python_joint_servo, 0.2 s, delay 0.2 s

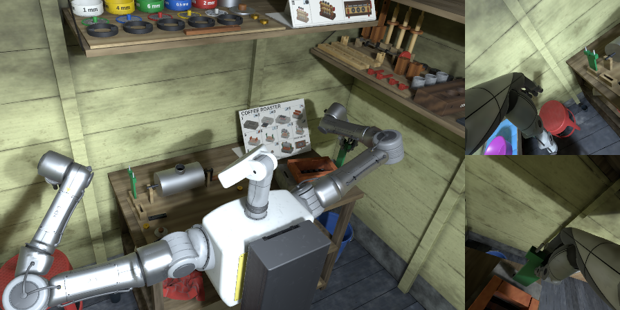R joints 49 111 -63 102 73 -88 115, 422 -773 221, 1 0 -100, -27 -96 0, 3, tips 17 39 134, 25 58 136, 7 58 136, -11 54 131. L joints 10 86 26 129 84 -92 39, 483 468 322, 0 0 -100, -100 0 0, 104, tips 9 10 133, 25 -112 135, 7 -113 135, -11 -113 131. Torso joints 651. Base. Camera -594 500 1202, 69 -43 -58, -49 -87 7
right.servo_j([0.861, 1.944, -1.099, 1.777, 1.268, -1.540, 2.009])
right.gripper.move(0.003)
right.move_thumb(0.017, 0.039, 0.134)
right.move_index(0.025, 0.058, 0.136)
right.move_middle(0.007, 0.058, 0.136)
right.move_ring(-0.011, 0.054, 0.131)
left.servo_j([0.171, 1.496, 0.446, 2.249, 1.475, -1.600, 0.687])
left.gripper.move(0.104)
left.move_thumb(0.009, 0.010, 0.133)
left.move_index(0.025, -0.112, 0.135)
left.move_middle(0.007, -0.113, 0.135)
left.move_ring(-0.011, -0.113, 0.131)
torso.move(0.651)
base.move(0.000, 0.000, 0.000)

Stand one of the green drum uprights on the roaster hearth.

right.servo_j([0.839, 1.976, -1.117, 1.833, 1.218, -1.495, 2.080])
right.gripper.move(0.001)
right.move_thumb(0.018, 0.059, 0.126)
right.move_index(0.022, 0.045, 0.130)
right.move_middle(0.006, 0.052, 0.133)
right.move_ring(-0.011, 0.053, 0.131)
left.servo_j([0.169, 1.495, 0.448, 2.249, 1.474, -1.600, 0.687])
